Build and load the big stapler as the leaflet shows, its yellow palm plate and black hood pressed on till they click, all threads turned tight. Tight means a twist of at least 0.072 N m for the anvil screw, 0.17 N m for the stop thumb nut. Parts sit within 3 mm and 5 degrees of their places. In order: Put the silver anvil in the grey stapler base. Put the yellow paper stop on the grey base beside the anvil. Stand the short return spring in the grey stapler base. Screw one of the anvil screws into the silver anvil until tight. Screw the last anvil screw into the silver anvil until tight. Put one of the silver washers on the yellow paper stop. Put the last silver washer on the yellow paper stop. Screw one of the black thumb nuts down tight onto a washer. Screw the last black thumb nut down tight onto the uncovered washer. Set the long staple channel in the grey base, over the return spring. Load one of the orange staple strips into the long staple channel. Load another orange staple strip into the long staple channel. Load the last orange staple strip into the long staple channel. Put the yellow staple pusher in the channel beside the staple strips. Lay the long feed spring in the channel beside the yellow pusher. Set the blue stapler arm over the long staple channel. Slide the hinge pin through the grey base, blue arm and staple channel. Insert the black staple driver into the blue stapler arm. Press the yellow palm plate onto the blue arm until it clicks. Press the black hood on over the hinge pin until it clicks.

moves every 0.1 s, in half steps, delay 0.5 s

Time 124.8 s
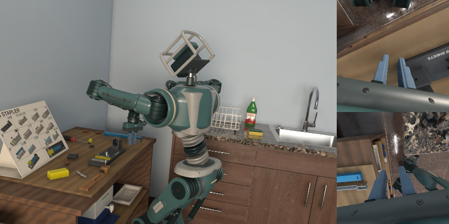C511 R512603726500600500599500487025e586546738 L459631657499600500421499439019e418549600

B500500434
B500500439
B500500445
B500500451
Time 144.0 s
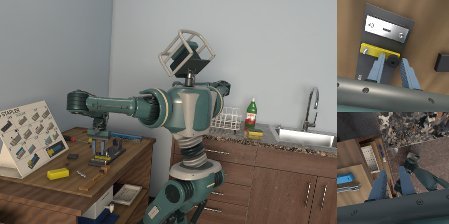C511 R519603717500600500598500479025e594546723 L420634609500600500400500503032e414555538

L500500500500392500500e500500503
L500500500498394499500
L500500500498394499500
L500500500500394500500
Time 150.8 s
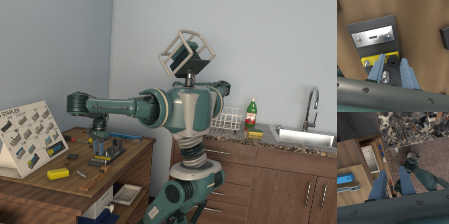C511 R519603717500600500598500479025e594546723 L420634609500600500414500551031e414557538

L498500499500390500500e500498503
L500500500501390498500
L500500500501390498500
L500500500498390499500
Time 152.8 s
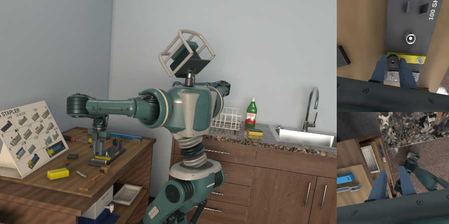C511 R519603717500600500598500479025e594546723 L420634609499600500593500464024e414558537

L500500500500592500500
L500500500500608500500
L500500500500610500500e500494500
L503500500500612500500
L503500500500612500500
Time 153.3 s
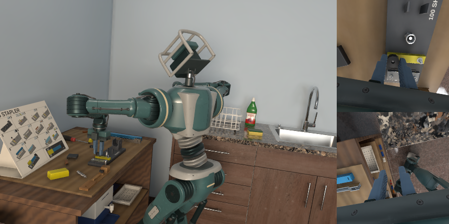C511 R519603717500600500598500479025e594546723 L420634609499600500592500460024e414558537

L501500498500610500500
L501500498500610500500e501496498
L501500498500610500500
L501500498500610500500
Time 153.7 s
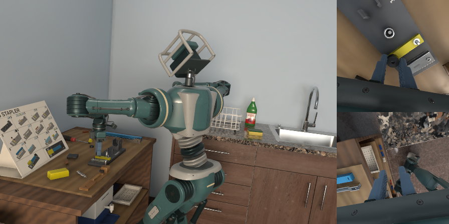C511 R519603717500600500598500479025e594546723 L420634609499600500534500406024e414558538

L501500498500610500500e500494500
L501500498500612500500
L501500498500612500500
L500500497500610500500
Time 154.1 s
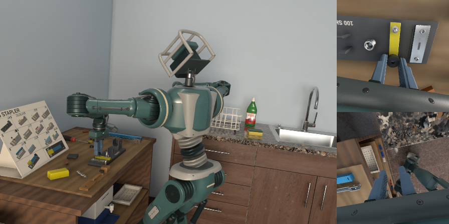C511 R519604717500600500598500479025e594546723 L420635609499600500453500412024e414558538

L500500497500610500500e500494503
L500500497499610502500
L500500497499610502500
L500500497500610500500
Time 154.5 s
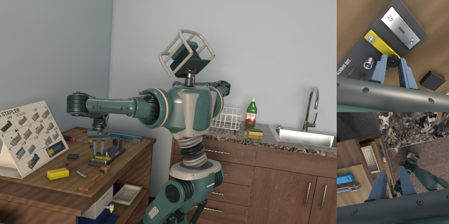C511 R519603717500600500598500479025e594546723 L420635610500600500403500476024e414557538

L500500497500610500500e500492500
L500500497502612501500
L498500499502610501500
L498500499500610500500
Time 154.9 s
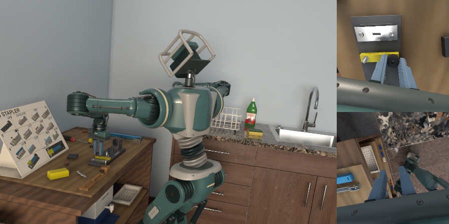C511 R519604717500600500598500479025e594546723 L420635610500600500417500556024e414557538

L498500499499610502500e499494502
L498500499502610501500
L498500499500610500500
L498500499500612500500
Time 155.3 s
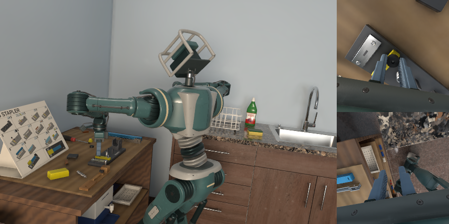C511 R519603717500600500598500479025e594546723 L420635609500600500486500599024e414556538

L498500499500612500500e500496500
L500500500502602501500
L500500500502564501500
L500500500500524500510
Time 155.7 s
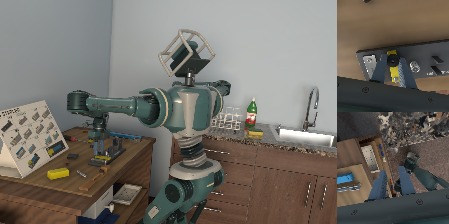C511 R519603717500600500598500479025e594546723 L420635609500600500563500578024e414556538

L500500500499504502508
hold
hold
hold
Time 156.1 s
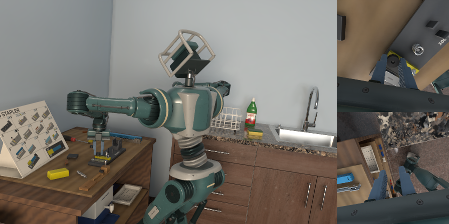C511 R519604717500600500598500479025e594546723 L420635609500600500599500512024e414555538

hold
L500500500500454500500
L500500500500406500500e500500500
L500500500501390498500
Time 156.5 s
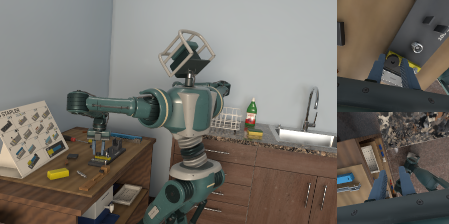C511 R519603717500600500598500479025e594546723 L420635609499600500600501507032e414555539

L500500500501390498500e501500498
L500500500500390500500
L499500502500390500500
L500500500500390500500
L500500500500392500500e500500500
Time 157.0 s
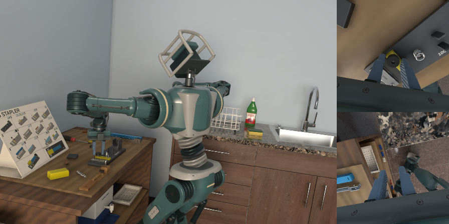C511 R519603717500600500598500479025e594546723 L420635609499600500587501550032e414556539

L500500500501390498500
L499500502501390498500
L500500500500390500500e500498500
L500500500500390500500
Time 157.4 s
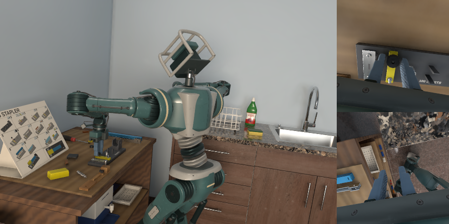C511 R519603717500600500598500479025e594546723 L420635609499600500521500598032e414556538

L500498500500390500500
L501500498498390499500
L500500500500390500500e500500500
L500500500500390500500
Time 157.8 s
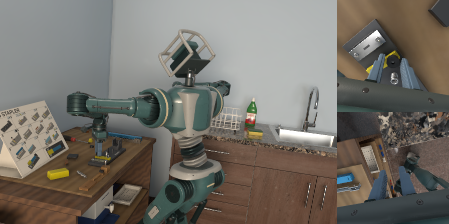C511 R519603717500600500598500479025e594546723 L420635609500600500443500582032e414557538

L500500500500392500500
L500500500500390500500
L500500500500390500500e500498500
L500500500500390500500
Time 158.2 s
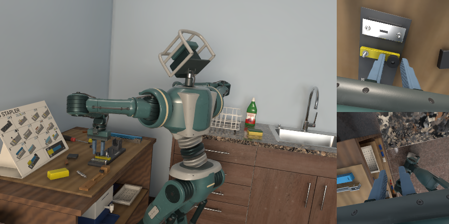C511 R519603717500600500598500479025e594546723 L420635609500600500401500512032e414557538

L500500500500390500500
L500500500500390500500
L500500500500390500500e500500500
L500500500500390500500
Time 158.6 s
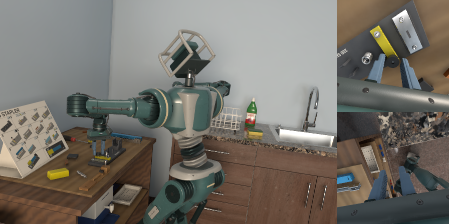C511 R519603717500600500598500479025e594546723 L420635609499600500424499435032e414558538

L500500500501388498500
L500500500501390498500e501500498
L500500500498390499500
L500500500498398499492
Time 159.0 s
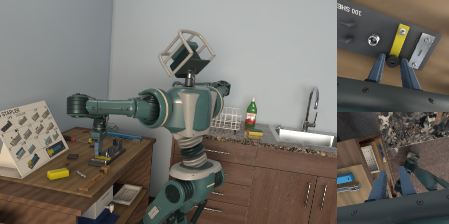C511 R519603717500600500598500479025e594546723 L420635609499600500497500400032e414558538

L500502500500436500500
L500500500
L500500500500496500492
hold
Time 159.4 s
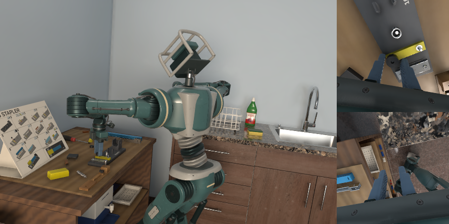C511 R519603717500600500598500479025e594546723 L420634609500600500572501431032e415559537

hold
hold
hold
L500500500500548500500
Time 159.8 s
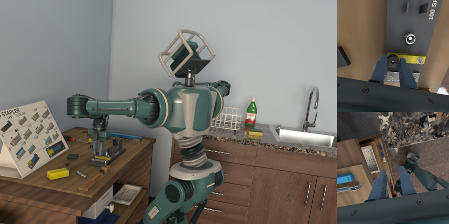C511 R519603717500600500598500479025e594546723 L420635609499600500593500463024e414559537

L500500500500594500500e500494503
L500500500500608500500
L500500500500608500500
L501500498500610500500
L501500498500610500500e500494503
L501500498500610500500
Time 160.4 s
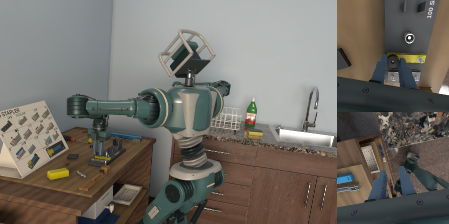C511 R519603717500600500598500479025e594546723 L420635609500600500587500451024e414559537

L501500498500610500500
L501500498500610500500
L501500498500610500500e500494500
L501500498500610500500
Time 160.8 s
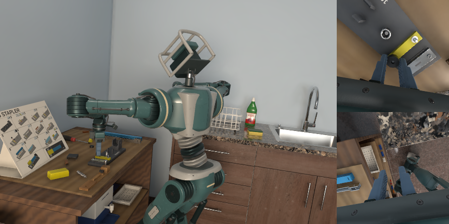C511 R519603717500600500598500479025e594546723 L420635609500600500523500403024e414559537

L501500498500610500500
L501500498500610500500
L501500498500612500500e500492500
L500500497500612500500
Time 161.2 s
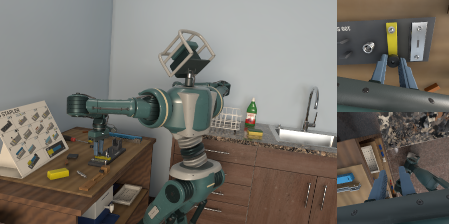C511 R519603717500600500598500479025e594546723 L420635609500600500444500417024e414558538

L500500497500610500500
L500500497500610500500
L500500497500610500500e500494503
L500500497500610500500
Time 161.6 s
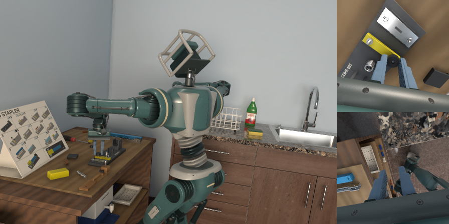C511 R519603717500600500598500479025e594546723 L420635609500600500401500486024e414558538

L500500497500610500500
L498500499500610500500
L498500499500610500500e500496500
L498500499500610500500
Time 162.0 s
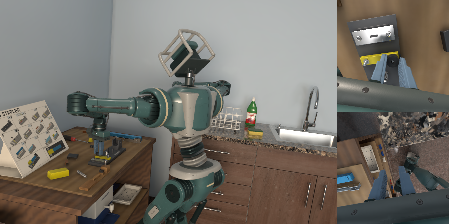C511 R519603717500600500598500479025e594546723 L420635609500600500424500564024e414557538

L498500499500610500500
L498500499500610500500e500494497
L498500499500610500500
L500500500500610500500
